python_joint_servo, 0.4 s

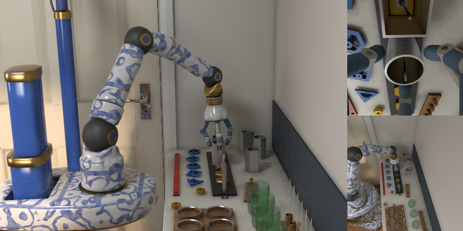R joints -57 31 -24 96 8 54 62, 449 292 92, 8 -6 -100, 87 -49 10, 55, tips 0 -36 147, 30 17 147, -32 18 147. Torso joints 464. Base. Camera 326 -1633 720, -2 97 -26, 100 1 -3
arm.servo_j([-1.001, 0.541, -0.414, 1.681, 0.140, 0.935, 1.077])
arm.gripper.move(0.055)
arm.move_thumb(0.000, -0.036, 0.147)
arm.move_index(0.030, 0.017, 0.147)
arm.move_middle(-0.032, 0.018, 0.147)
torso.move(0.464)
base.move(0.000, 0.000, 0.000)

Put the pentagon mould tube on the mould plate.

arm.servo_j([-1.006, 0.523, -0.418, 1.673, 0.132, 0.960, 1.082])
arm.gripper.move(0.060)
arm.move_thumb(0.000, -0.037, 0.147)
arm.move_index(0.033, 0.019, 0.147)
arm.move_middle(-0.033, 0.019, 0.147)
